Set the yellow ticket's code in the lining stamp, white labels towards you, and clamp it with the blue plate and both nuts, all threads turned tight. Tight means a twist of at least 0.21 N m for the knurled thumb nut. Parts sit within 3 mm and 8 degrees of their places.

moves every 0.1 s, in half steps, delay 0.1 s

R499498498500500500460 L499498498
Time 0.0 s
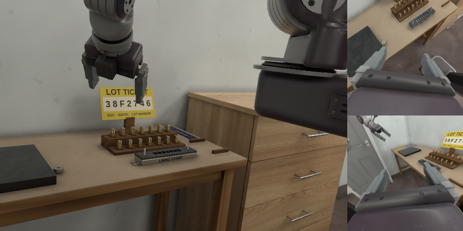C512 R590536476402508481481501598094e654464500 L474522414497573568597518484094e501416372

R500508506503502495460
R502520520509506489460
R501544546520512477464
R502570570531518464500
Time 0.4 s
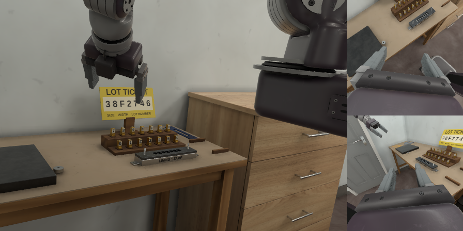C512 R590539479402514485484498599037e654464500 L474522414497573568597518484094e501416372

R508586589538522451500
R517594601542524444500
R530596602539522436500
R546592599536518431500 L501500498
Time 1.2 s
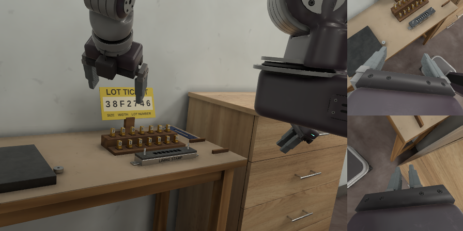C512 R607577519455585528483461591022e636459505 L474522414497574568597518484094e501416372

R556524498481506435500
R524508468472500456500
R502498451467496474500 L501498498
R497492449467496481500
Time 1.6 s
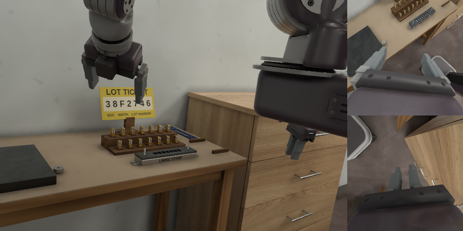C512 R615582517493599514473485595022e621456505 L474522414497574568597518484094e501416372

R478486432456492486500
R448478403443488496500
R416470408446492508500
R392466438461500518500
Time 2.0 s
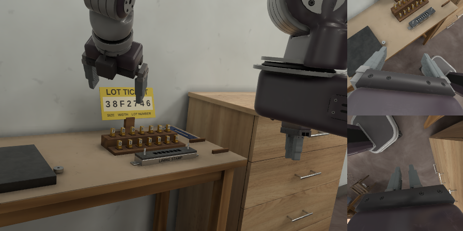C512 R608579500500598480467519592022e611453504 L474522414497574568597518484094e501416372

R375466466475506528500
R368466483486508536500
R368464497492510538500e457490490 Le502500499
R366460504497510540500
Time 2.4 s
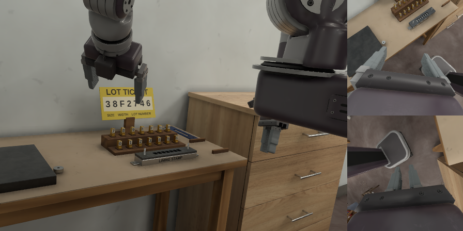C512 R581572494480592465465527590022e598451501 L474522414497574568597518484094e501416371

R368458512502510543500
R370454518507512544500
R375452522509512543500
R384450524513510542500
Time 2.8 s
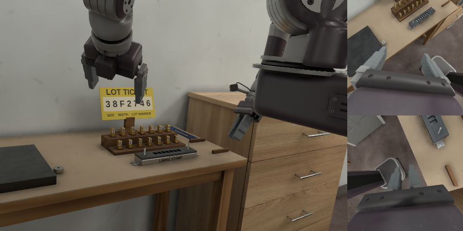C512 R552563497452582470466514593022e590449497 L474522414497574568597518484094e502416371

R406458522511508536500
R438472514507506525500
R467484508504506513500
R488492503
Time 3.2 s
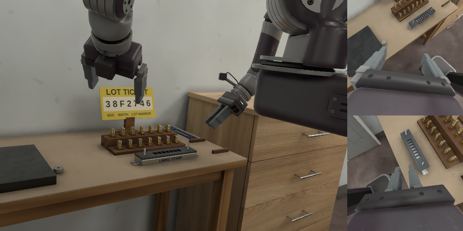C512 R534555501434572478469501595022e585448494 L474522414497573568597518484094e502416371

R500496500501500504500
R502498499501500502500
hold
hold
hold
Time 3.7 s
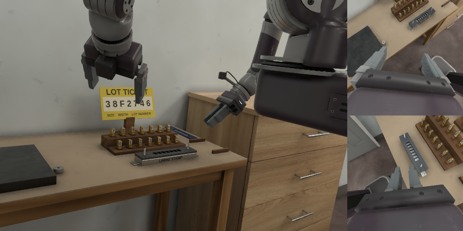C512 R533555501433571479470500595022e584448494 L474522414497573568597518484094e502416371

R503498497
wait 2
R502498499
B503497504
B510489514
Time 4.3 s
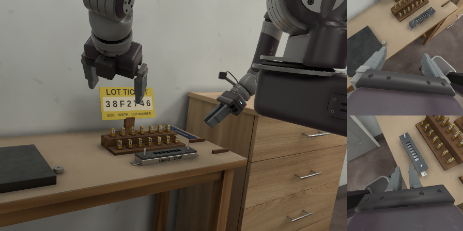C512 R534555501433571479470500595022e585448494 L474522414497573568597518484094e502416371

B521479526
B530470538
B537463547
B542459552
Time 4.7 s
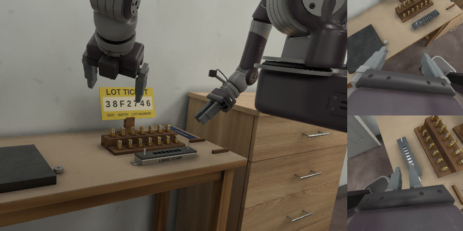C512 R525554509435571473461500592022e578449504 L473522417491573567598518493094e504416376

B543459553
B541461551
B536465545
B527473535
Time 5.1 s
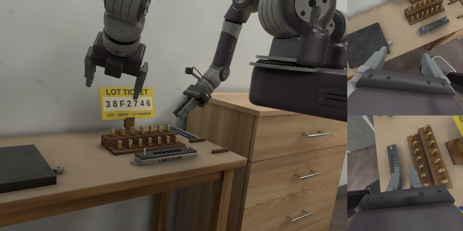C512 R506555523440571463447500585022e560448525 L470522424481574565598518508094e507416388

B518482524
B508492511
hold
hold
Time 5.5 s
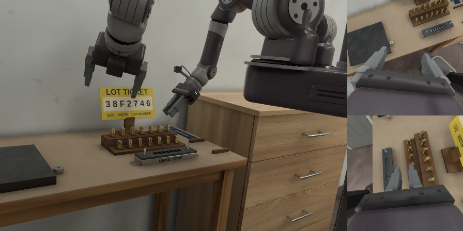C512 R499555527442571459442500582022e550448534 L469522426477574564597518514094e508416393

hold
hold
hold
hold
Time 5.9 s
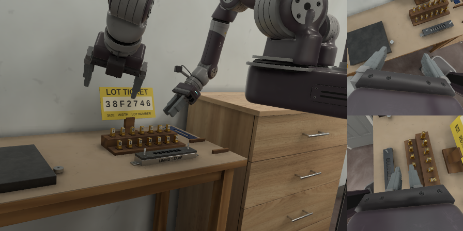C512 R499555526442571459442500582022e550448534 L468522425477573564597518514094e508416393

hold
hold
R493506498
R481518499
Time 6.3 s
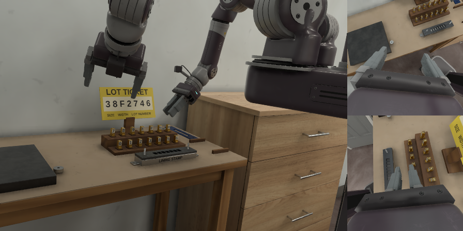C512 R499555526442571459442500582022e550448534 L469522425477573564597518514094e508416393

R464534498499500502500
R451546498499502504500
R451556496499502504500
R460558497499502504500
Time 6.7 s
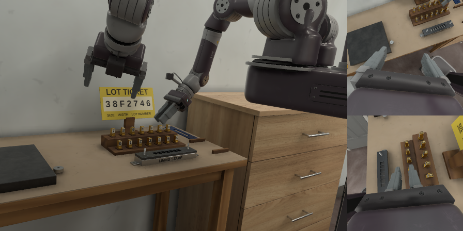C512 R490563525441570459443500582022e546457533 L468522425477574564597518514094e508416393

R477546499
R492530500
R500514500
hold
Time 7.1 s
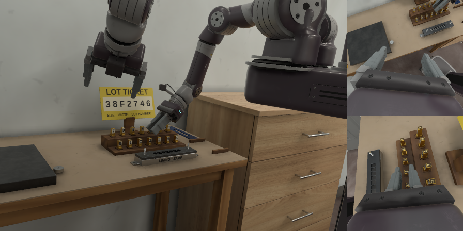C512 R486573525440568459443500582022e542469532 L468522425477573564597518514094e508416393

hold
hold
R500508500
R501516502
R501522502
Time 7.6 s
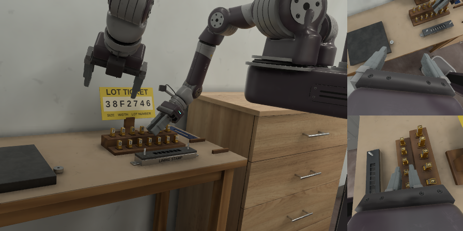C512 R486574525440568459443499582022e542470532 L469522425477573564597518514094e508416393

R501526502
R502524499
R502516499
R502506499
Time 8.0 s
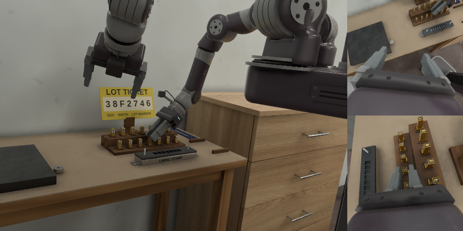C512 R485579525440568459443499582022e542476533 L468522425477573564597518514094e508416393

hold
hold
R502498499500500500478
hold
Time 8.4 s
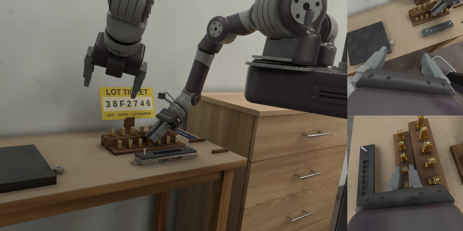C512 R485580525440568459443499582022e542477533 L469522425477573564597518514094e508416393

hold
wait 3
R502486499
R503472497
R508460485
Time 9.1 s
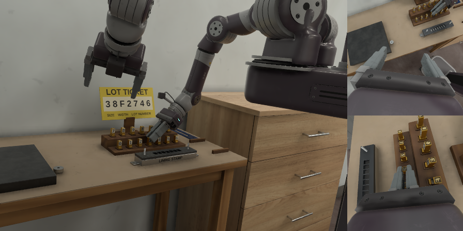C512 R485579525440568459443499582012e542476533 L468522425477573564597518514094e508416393

R514454469500500500500
R516458443
R518466420 L502498499
R514480406
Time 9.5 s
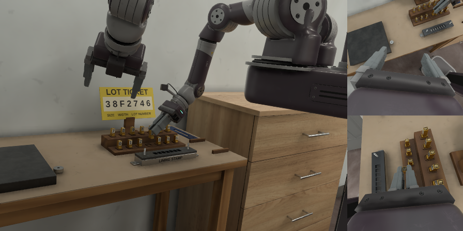C512 R488571518440569460444499583012e541465529 L469522425477573564597518514094e508416393

R510494405
R513506419
R519514436
R516520462
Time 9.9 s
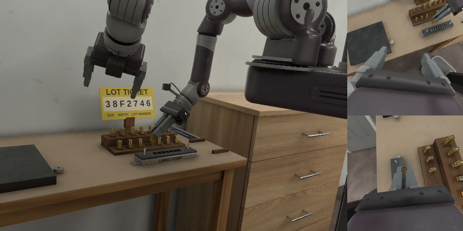C512 R490569499440569460443499582012e537461517 L468522425477573564597518514094e508416393

R510522485
R505516496
R504508499
hold
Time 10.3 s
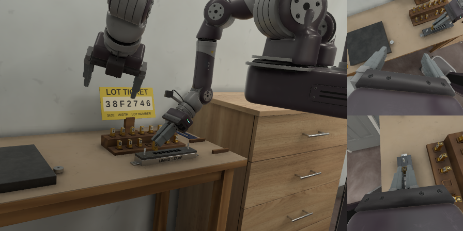C512 R492574494440569459443499582012e536465514 L468522425477573564597518514094e508416393

hold
R502498501
hold
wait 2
R504502499
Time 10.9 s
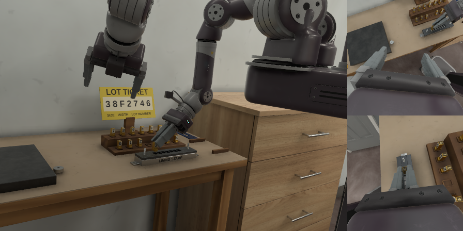C512 R492574494440569459443499582012e536466514 L468522425477573564597518514094e508416393

R506508498
R506512498
R504512499
R502512499
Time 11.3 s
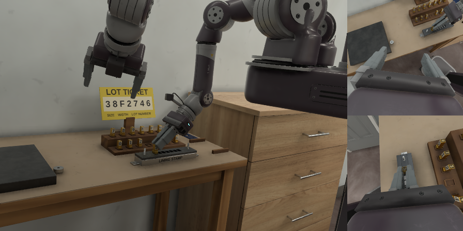C512 R493576493440569459443499582012e536468514 L468522425477573564597518514094e508416393

R502512501
hold
hold
hold
R502500499500500500510
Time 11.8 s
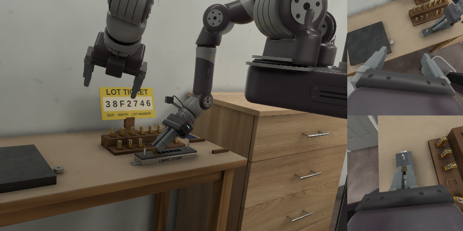C512 R493578493440569459443499582012e536470514 L468522425477573564597518514094e508416393

hold
hold
hold
R502490501
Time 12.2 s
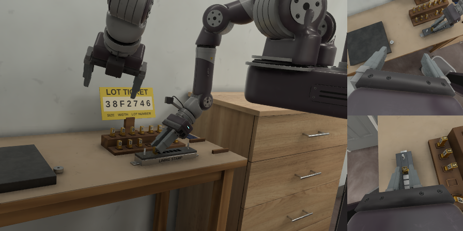C512 R493579493440569459443499582022e536470514 L468522425477573564597518514094e508416393

R502476501
R501460502
R497446503
R486452515
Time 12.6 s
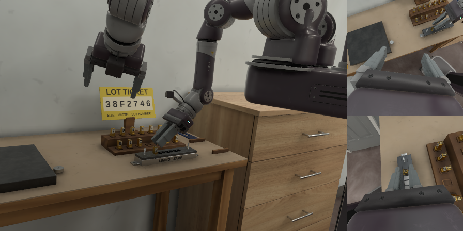C512 R493573494440569459443499582022e536465514 L468522425477573564597518514094e508416393

R465468536
R448482555
R434488567
R430488573
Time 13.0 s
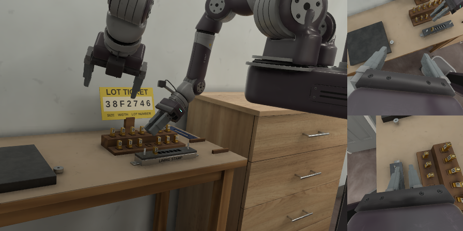C512 R483566502440568459443499582022e537460517 L468522425477573564597518514094e508416393

R430488573
R434492572502502499500
R436496571
R447502562
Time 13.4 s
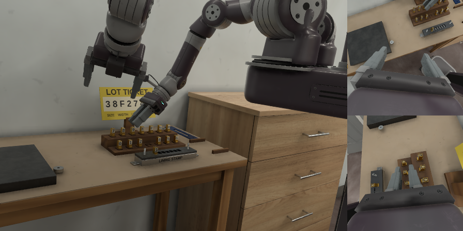C512 R468564518440569459443500582022e535465523 L468522425477573564597518514094e508416393

R467508543
R484508524
R497502509
hold
